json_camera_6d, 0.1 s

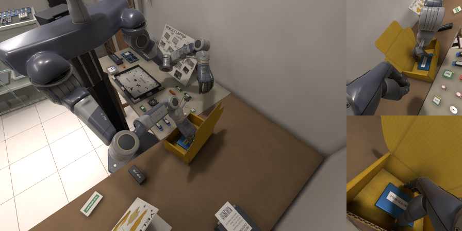R 86 115 894, 2 62 78, 78 48 -40, 96, tips 15 -9 124, 21 102 125, 4 109 125, -12 102 122, -28 101 104. L 152 -133 898, 4 73 69, -11 -68 72, 0, tips 14 -40 124, 21 -49 125, 4 -49 125, -12 -51 122, -28 -53 109. Base. Camera 805, -2 -62 -78
{"right": {"position": [0.086, 0.115, 0.894], "rotation": [0.623, -0.618, 0.480, 0.782, 0.478, -0.399], "gripper": 0.096, "thumb": [0.015, -0.009, 0.124], "index": [0.021, 0.102, 0.125], "middle": [0.004, 0.109, 0.125], "ring": [-0.012, 0.102, 0.122], "little": [-0.028, 0.101, 0.104]}, "left": {"position": [0.152, -0.133, 0.898], "rotation": [-0.993, 0.101, -0.056, -0.110, -0.681, 0.724], "gripper": 0.000, "thumb": [0.014, -0.040, 0.124], "index": [0.021, -0.049, 0.125], "middle": [0.004, -0.049, 0.125], "ring": [-0.012, -0.051, 0.122], "little": [-0.028, -0.053, 0.109]}, "base": [0.000, 0.000, 0.000]}

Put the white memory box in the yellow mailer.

{"right": {"position": [0.083, 0.084, 0.855], "rotation": [0.622, -0.618, 0.481, 0.783, 0.479, -0.397], "gripper": 0.096, "thumb": [0.015, -0.008, 0.124], "index": [0.021, 0.103, 0.126], "middle": [0.004, 0.103, 0.125], "ring": [-0.012, 0.103, 0.121], "little": [-0.028, 0.101, 0.103]}, "left": {"position": [0.152, -0.133, 0.898], "rotation": [-0.993, 0.102, -0.056, -0.110, -0.681, 0.724], "gripper": 0.000, "thumb": [0.015, -0.044, 0.123], "index": [0.021, -0.051, 0.125], "middle": [0.004, -0.050, 0.124], "ring": [-0.013, -0.051, 0.122], "little": [-0.028, -0.053, 0.109]}, "base": [0.000, 0.000, 0.000]}
